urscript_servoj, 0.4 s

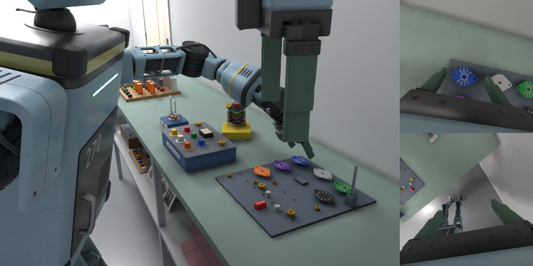R joints -2 139 35 99 137 -90 32, 397 -312 442, 0 0 -100, 0 -100 0, 110. L joints 101 47 -110 81 -120 55 73, 623 384 64, 46 20 -86, 40 -92 0, 87. Torso joints 490. Base. Camera 325 -639 547, -3 93 -37, 100 2 -4
servoj([-0.0429, 2.4237, 0.6088, 1.7318, 2.3923, -1.5781, 0.5591]) # right
rq_move(0) # right
servoj([1.7664, 0.8231, -1.9159, 1.4130, -2.0882, 0.9558, 1.2713]) # left
rq_move(54) # left
set_torso([0.490])
set_base([0.000, 0.000, 0.0000])

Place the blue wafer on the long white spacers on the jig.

servoj([1.7303, 0.8132, -1.9168, 1.3878, -2.1092, 0.9260, 1.2814]) # left
set_base([0.000, 0.000, -0.0003])
